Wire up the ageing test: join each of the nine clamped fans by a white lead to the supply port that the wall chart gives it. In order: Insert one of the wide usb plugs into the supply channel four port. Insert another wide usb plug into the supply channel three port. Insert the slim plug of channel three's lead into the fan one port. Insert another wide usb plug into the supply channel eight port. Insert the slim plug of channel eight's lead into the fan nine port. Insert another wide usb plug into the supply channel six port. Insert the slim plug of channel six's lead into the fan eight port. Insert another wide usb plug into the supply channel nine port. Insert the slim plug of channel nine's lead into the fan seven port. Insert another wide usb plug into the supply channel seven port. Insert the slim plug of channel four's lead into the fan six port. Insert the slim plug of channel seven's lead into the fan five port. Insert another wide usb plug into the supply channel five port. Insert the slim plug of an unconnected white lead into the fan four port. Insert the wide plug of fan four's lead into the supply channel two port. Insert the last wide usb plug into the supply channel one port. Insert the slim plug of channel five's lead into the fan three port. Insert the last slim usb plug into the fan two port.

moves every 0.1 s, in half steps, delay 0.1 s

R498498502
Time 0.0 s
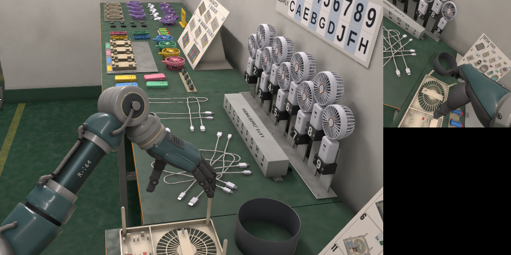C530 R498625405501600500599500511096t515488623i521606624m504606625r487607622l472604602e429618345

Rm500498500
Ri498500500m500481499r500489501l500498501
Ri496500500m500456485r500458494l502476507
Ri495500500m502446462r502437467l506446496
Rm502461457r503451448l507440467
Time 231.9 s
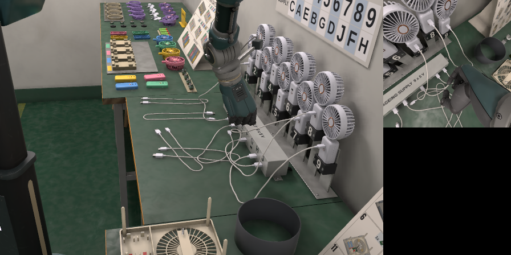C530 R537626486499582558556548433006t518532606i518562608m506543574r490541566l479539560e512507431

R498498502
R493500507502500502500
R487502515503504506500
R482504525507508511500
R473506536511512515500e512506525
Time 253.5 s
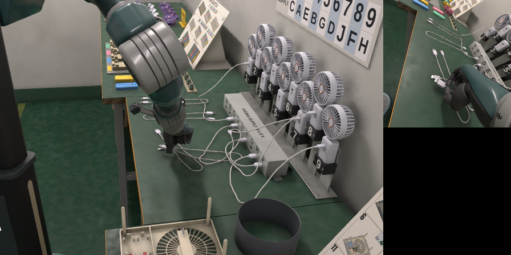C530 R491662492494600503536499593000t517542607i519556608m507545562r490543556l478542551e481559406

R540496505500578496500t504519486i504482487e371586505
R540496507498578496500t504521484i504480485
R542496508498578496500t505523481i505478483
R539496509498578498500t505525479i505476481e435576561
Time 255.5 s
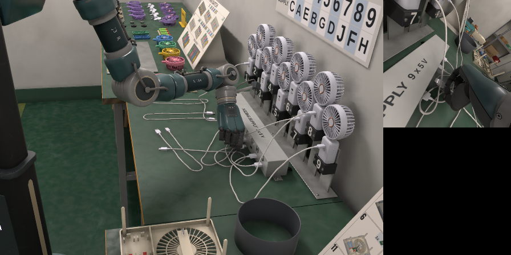C530 R538663499501600495521495402000t517542607i519556609m507545562r490543556l478542551e466602476

Rt504519486i504482487m500501499r500501498l500501499
Rt503515490i503486491
Rt503513491i503487492r500501499
Rr500500501l501499500
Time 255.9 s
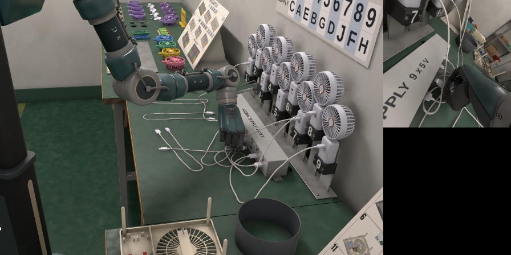C530 R538663499500600495521495402000t517542607i519556609m507546561r490544554l478543550e466602476

hold
R498498496m500499501l501499501
hold
hold
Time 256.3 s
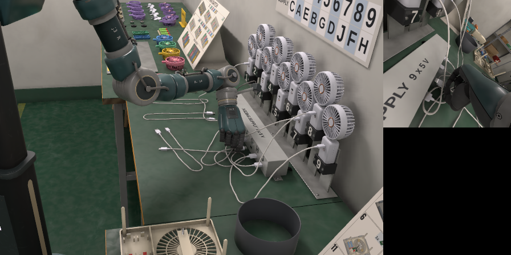C530 R538663499501600495521495402000t517542607i518556609m507545562r490543555l478542550e466602476

hold
R502496498498500502500
R508496497
R510496499
R506498499
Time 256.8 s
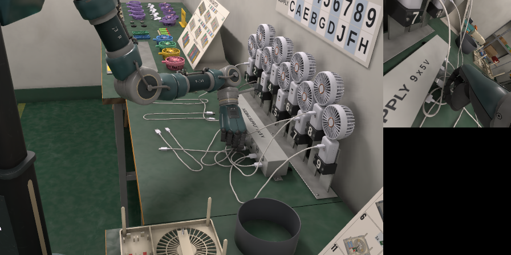C530 R539663498500600494521494402000t517542607i518556609m507545562r490543556l478542551e468602477

R502498500
R502498500
R504498500
R504498500
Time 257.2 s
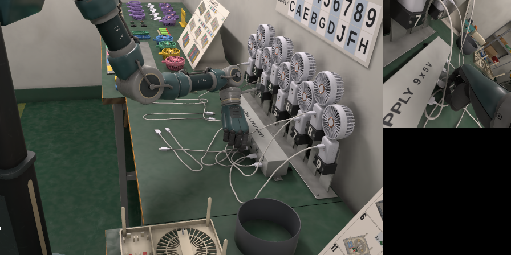C530 R541663498500600494521494402000t517542607i518556609m507545562r490543556l478542551e469601477

R502498500
R502498500
R504498500500500500500
R506498501t503515490i503486491
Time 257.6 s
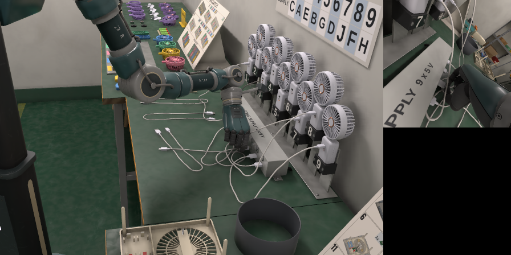C530 R542663499499600494521494402000t517542607i518555609m507545562r490543556l478542551e470601478

R506498501t504517488i504484489
R506496501t504520486i504481487
Rt505522483i505479484
Rt505524481i505478482
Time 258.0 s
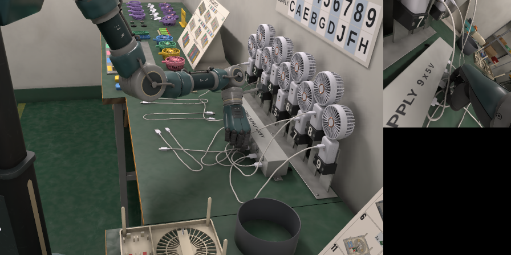C530 R542663499499600494521494402000t517542607i518556609m507545562r490543556l478542551e470600479

Rt506526478i506476480
R508496503
R510496503
R514494503i506475479
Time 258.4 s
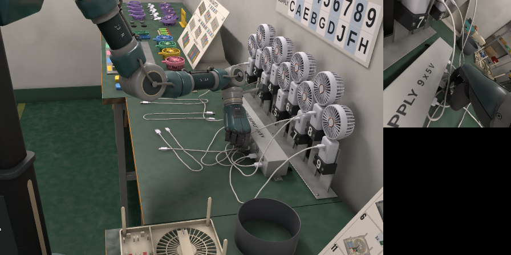C530 R542663499499600493520494402000t517543607i518556609m507545562r490543556l478542551e470600479

R516494505
R516494505
R516494503
R516494503
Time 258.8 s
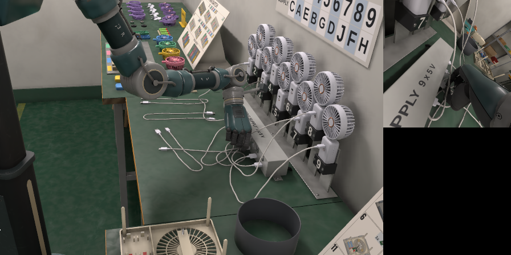C530 R543663499498600493520494402000t516543607i518556609m507545562r490543556l478542551e471600480

R514496505
hold
hold
hold
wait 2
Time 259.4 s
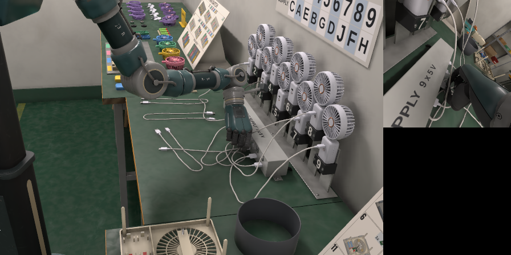C530 R543663499499600493520494402000t515543607i518556609m507545562r490543556l478542551e472599480

R516494505
R517494507
R521494508
R521494508
hold
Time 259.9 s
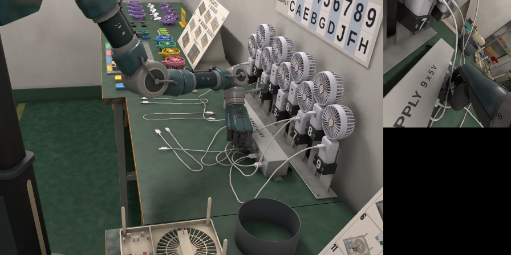C530 R544663499498600493520494402000t514543607i518556609m507545562r490543556l478542551e472599480

R523492508
hold
R519492508
R521490508
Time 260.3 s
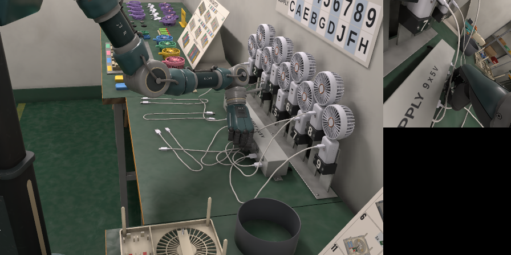C530 R545663500498600493520494402000t514543607i518556609m507545562r490543556l478542551e473599481

R521490510
R523492510
hold
R525492510
hold
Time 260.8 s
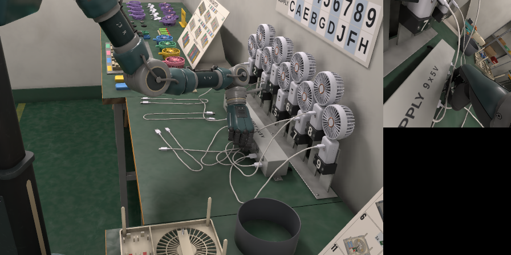C530 R545663500498600493520494402000t514543607i518556610m507545562r490543556l478542551e474598481

hold
hold
R500496502500498498500t508523481i506476481m500500501r500499501l500500501
R500492504t506509491i503488490m500499505r500498503l500500503
R502492504500498500500t504493498i500503496m500499506r500499505l501498506
